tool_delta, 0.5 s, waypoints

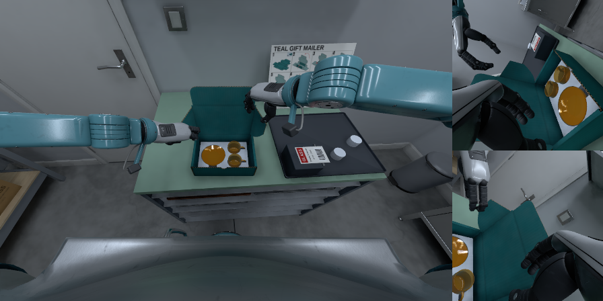R 94 319 347, -1 96 27, -70 -20 69, 36, tips 15 22 124, 21 72 125, 4 72 125. L -136 403 317, 1 87 50, -96 14 -22, 36, tips 15 -21 124, 21 -72 126, 4 -72 125. Base. Head 0 56. Camera 584, 0 83 56, 100 0 0

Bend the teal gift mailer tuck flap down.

R512576450486497564499t500500501i500500500m500500500 L548510537503484521499t500500500i500501500m500501500 B500500500 E501499
